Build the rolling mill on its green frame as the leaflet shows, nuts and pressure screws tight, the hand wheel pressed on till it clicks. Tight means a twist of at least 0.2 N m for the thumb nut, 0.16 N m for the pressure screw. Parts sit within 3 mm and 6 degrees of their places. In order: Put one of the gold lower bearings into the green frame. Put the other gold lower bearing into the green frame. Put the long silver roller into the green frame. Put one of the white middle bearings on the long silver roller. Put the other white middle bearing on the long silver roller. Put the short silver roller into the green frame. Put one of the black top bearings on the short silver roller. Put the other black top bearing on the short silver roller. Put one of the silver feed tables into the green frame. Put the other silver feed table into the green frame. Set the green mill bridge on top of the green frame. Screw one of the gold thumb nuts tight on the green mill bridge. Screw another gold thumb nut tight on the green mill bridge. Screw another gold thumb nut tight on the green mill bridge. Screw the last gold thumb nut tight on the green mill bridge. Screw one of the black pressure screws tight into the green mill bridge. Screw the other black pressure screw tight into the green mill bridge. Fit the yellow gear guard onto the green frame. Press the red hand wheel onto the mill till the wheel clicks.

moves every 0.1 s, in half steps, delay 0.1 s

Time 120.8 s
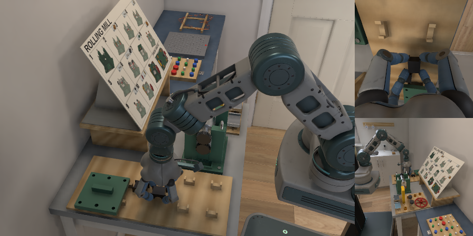C539 R489702418494599511419502441042t500471657i532500657m500532657r471500657e549593406

hold
R500498500
Rm501489495r510500496
Rm501488495
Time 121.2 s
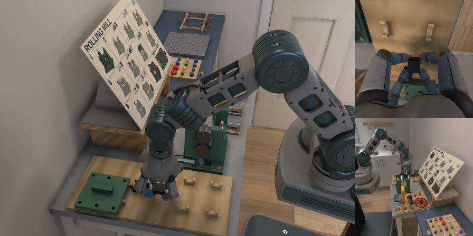C539 R489699418494599511419502441042t500471657i532500657m500532657r471500657e550591406

Rm501489496
R501496503m501489496
R509480513m501489496
R519462526m502489496
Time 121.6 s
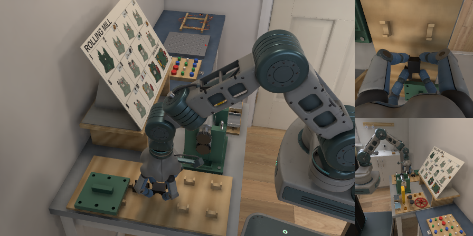C539 R489699418494599511419502441041t500471657i532500657m500531657r471500657e550591406

R533438543m502489496
R543418559498502499500m502489496e562464519
R551410567m502489496
R556410569i487500495m502489496
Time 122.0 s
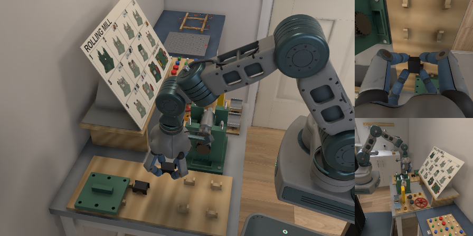C539 R496685428494599510419501441041t500471657i532500657m500531657r471500657e559585409

R559416573501502498500m502489496
R561422578499504497500m502489496
R564434586499504497500m502489496
R565450595499504497500m502489496
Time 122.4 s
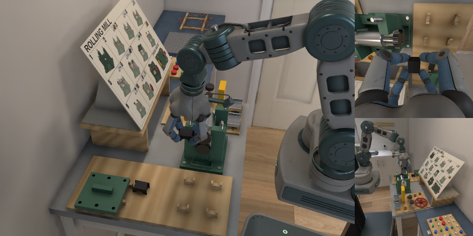C539 R509668443494599510418501442041t500471657i531500657m500531657r471500657e574577411

R562474605499504497500m502489496
R558498610499504497500m502489496
R548520612m502489496
R538532605501502498500m502489496
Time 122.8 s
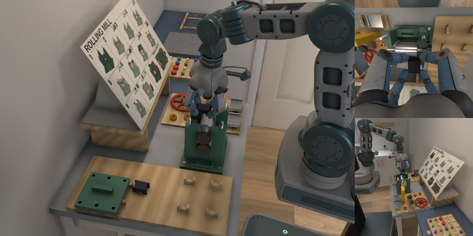C539 R522664465495600509417501444041t500471657i531500657m500531657r471500657e578575415

R527532585m502489496r510500497e478514545
R517524558500502500500m502489496
R512514527m502489496
R502504510m502489496
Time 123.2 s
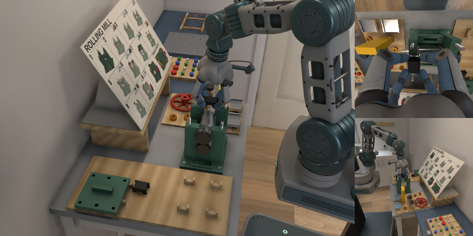C539 R527670480496600508416501445041t500471657i531500657m500531657r470500657e573577424

Rm502489496
Rm502489496
Rm502489496
Rm502489496
Rm502489496
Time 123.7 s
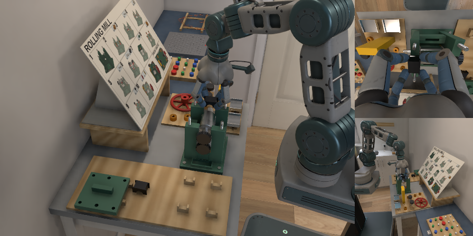C539 R527670481496600508416501445041t500471657i531500657m500531657r470500657e573577425

R498498499m502489496
Rm503489496
Rm503489496
Rm503489496
Rm503489496
Rm503489496
R500502500m503489496
R502508501m503489496
R502512501t500506498m503489496
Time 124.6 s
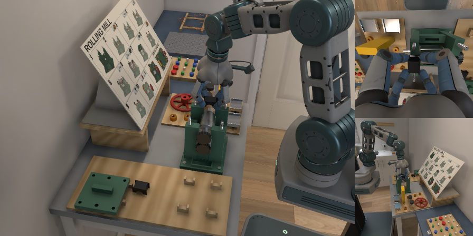C539 R527670481496600509416501445041t500471657i531500657m500531657r470500657e572577425

R502514501499498502500m503489496
R500518500m503489496
R500522500m503489496r509500496
R500518500m503489496
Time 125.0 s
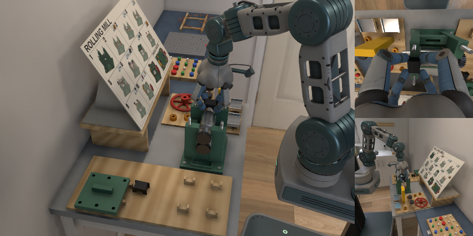C539 R527674482495600508417500445041t500471657i531500657m500531657r470500657e572578426

R500508500m503489496
Rm503489496
Rm503489496
Rm503489496r509500497
R500500500t500505499i490500497m502491497r507500498
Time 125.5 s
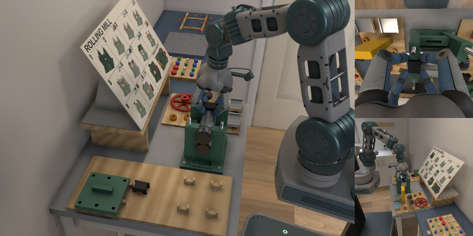C539 R527676481495600508417500445041t500471657i531500657m500531657r470500657e571578427

Rt500502499i497500499m501497499r502500499
Rt500499500i501500500m500501500r499500500
Rt500497500i503500500m500503500r497500500
Rt500496500i503500500m500503500r497500500
